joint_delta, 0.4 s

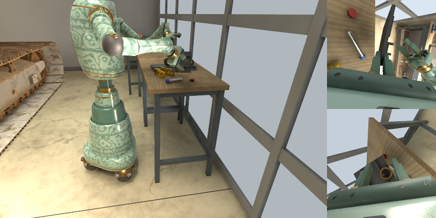R joints 37 70 -44 113 -121 41 74, 523 -285 1009, 65 46 -61, -43 -44 -79, 53. L joints 53 1 -46 94 76 -94 86, 495 -118 1047, 25 -66 -71, -15 -75 64, 8. Torso joints 373. Base. Camera 238 -1431 1281, 13 89 -44, 99 -13 2

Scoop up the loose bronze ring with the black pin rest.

R498502501501501498501500 L498500500503498503499493 B538568585
